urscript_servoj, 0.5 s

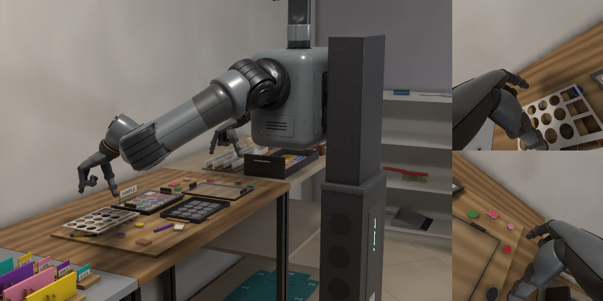R joints -9 69 -10 121 38 -57 43, 507 -387 129, -1 -1 -100, 100 -8 -1, 71, tips 17 -13 122, 29 105 124, 6 44 75, -13 40 66. L joints 35 58 -55 111 25 -71 77, 596 211 119, 1 -1 -100, -97 -24 0, 71, tips 17 13 122, 29 -105 123, 6 -44 75, -13 -40 66. Torso joints 669. Base. Camera -609 1495 611, 50 -84 -21, -86 -51 -1
servoj([-0.1621, 1.1989, -0.1732, 2.1175, 0.6547, -0.9902, 0.7482]) # right
rq_move(67) # right
set_thumb([0.017, -0.013, 0.122]) # right
set_index([0.029, 0.105, 0.124]) # right
set_middle([0.006, 0.044, 0.075]) # right
set_ring([-0.013, 0.040, 0.066]) # right
servoj([0.6104, 1.0105, -0.9525, 1.9361, 0.4392, -1.2429, 1.3460]) # left
rq_move(67) # left
set_thumb([0.017, 0.013, 0.122]) # left
set_index([0.029, -0.105, 0.123]) # left
set_middle([0.006, -0.044, 0.075]) # left
set_ring([-0.013, -0.040, 0.066]) # left
set_torso([0.669])
set_base([0.000, 0.000, 0.0000])

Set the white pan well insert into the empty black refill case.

servoj([-0.1613, 1.1994, -0.1733, 2.1175, 0.6557, -0.9910, 0.7481]) # right
rq_move(83) # right
set_thumb([0.017, -0.008, 0.123]) # right
set_index([0.028, 0.095, 0.125]) # right
set_middle([0.006, 0.043, 0.075]) # right
servoj([0.6016, 0.9938, -0.9709, 1.9117, 0.4186, -1.2186, 1.3494]) # left
rq_move(83) # left
set_thumb([0.017, 0.008, 0.123]) # left
set_index([0.028, -0.095, 0.124]) # left
set_middle([0.006, -0.043, 0.075]) # left
